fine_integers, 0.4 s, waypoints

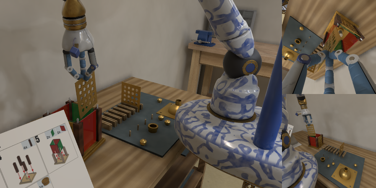R 450 291 288, 3 -20 -98, 99 16 0, 0, tips 0 -8 146, 5 4 145, -5 4 146. Base. Camera -58 820 542, 46 -80 -39, -85 -52 6
44951,29100,28840,19350,22752,-1978,0,0,-788,14608,529,409,14510,-492,415,14563,0,0,0

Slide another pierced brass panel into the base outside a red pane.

44815,29208,28480,19357,22570,-2258,2456,0,1459,13134,-1954,-1159,12372,2044,-1169,12325,-2,8,1
